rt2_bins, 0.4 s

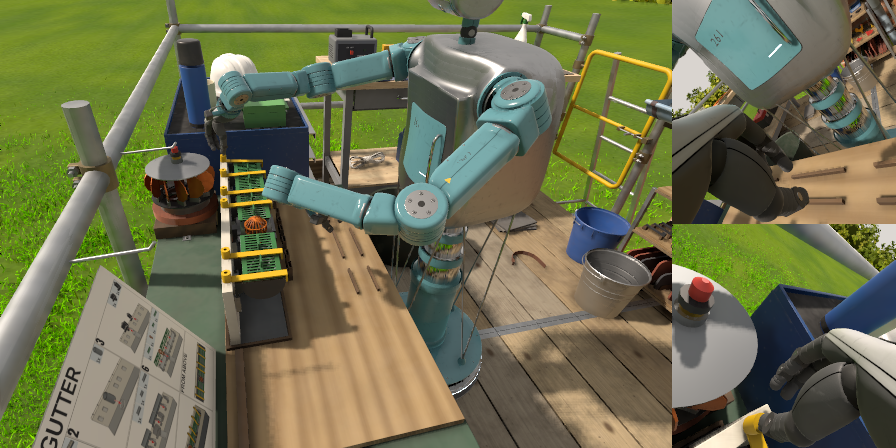R 663 -262 962, 0 0 -100, 47 -88 0, 25, tips 15 27 125, 24 67 125, 7 67 125. L 402 116 906, -22 -15 -96, 80 54 -27, 11, tips 15 -29 124, 15 -65 125, 6 -44 74. Base. Camera 623 889 1456, -23 -79 -57, -97 26 4

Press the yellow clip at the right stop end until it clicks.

0 130 129 115 128 128 128 187 128 128 128 128 128 128 128 128 128 128 128 128 128 128 128 227 128 128 128 128 128 128 128 128 128 128 128 128
